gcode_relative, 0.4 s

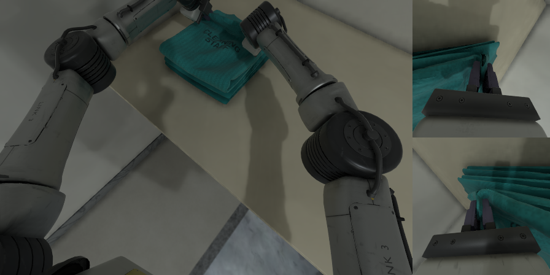R 757 97 81, 67 4 -74, -71 31 -63, 9. L 805 311 83, 63 -14 -76, 74 -17 65, 10. Base. Head 26 66. Camera 213 26 506, 36 17 -92, 43 -90 0

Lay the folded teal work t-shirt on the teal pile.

T1 G91 G1 X3.3 Y-0.7 Z-5.1 A0.3 B-0.4 C0.1 S5.2
T2 G91 G1 X2.6 Y-1.0 Z-5.0 A-0.3 B-0.5 C0.0 S2.0
